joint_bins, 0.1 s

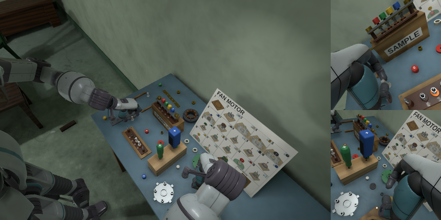R joints 22 43 0 109 69 -98 -12, 534 -359 200, -30 7 -95, 77 61 -20, 8, tips 24 38 133, 26 78 136, 9 54 92. L joints 34 46 -60 128 8 -84 71, 492 122 69, 2 0 -100, -100 -7 -2, 0, tips 24 -44 133, 27 -70 136, 9 -54 87. Torso joints 564. Base. Camera 286 -554 999, 32 53 -79, 84 -55 -2

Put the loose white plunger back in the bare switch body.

128 128 128 128 128 128 128 16 128 128 128 128 128 128 128 128 128 129 121 123 130 122 121 130 1 128 128 128 128 128 128 128 128 128 128 128 128 128
